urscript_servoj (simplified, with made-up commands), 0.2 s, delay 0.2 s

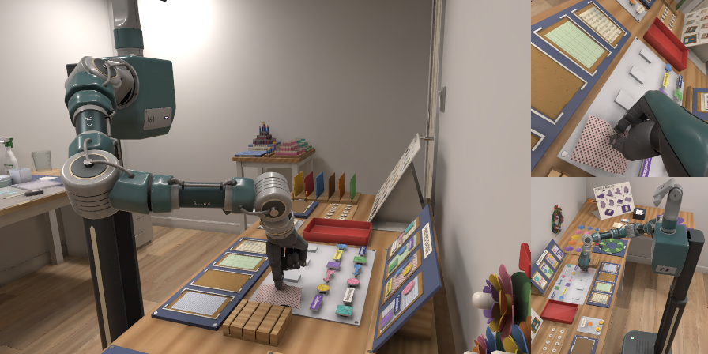R joints 40 44 -50 79 81 -73 -68, 522 -206 27, -1 -17 -98, 5 98 -17, 0, tips 15 38 124, 17 50 125, 6 44 69, -10 40 61, -21 39 55. Torso joints 776. Base. Camera 740 -919 420, -31 93 -21, 95 31 -4
servoj([0.6999, 0.7606, -0.8692, 1.3789, 1.4213, -1.2777, -1.1811])
rq_move(255)
set_thumb([0.015, 0.038, 0.124])
set_index([0.017, 0.050, 0.125])
set_middle([0.006, 0.044, 0.069])
set_ring([-0.010, 0.040, 0.061])
set_little([-0.021, 0.039, 0.055])
set_torso([0.776])
set_base([0.000, 0.000, 0.0000])

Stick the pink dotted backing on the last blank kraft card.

servoj([0.7172, 0.7994, -0.8479, 1.4183, 1.4463, -1.3188, -1.1679])
set_thumb([0.015, 0.044, 0.123])
set_index([0.018, 0.044, 0.123])
set_middle([0.006, 0.044, 0.066])
set_ring([-0.010, 0.040, 0.060])
set_little([-0.021, 0.040, 0.054])
set_base([0.000, 0.000, 0.0001])
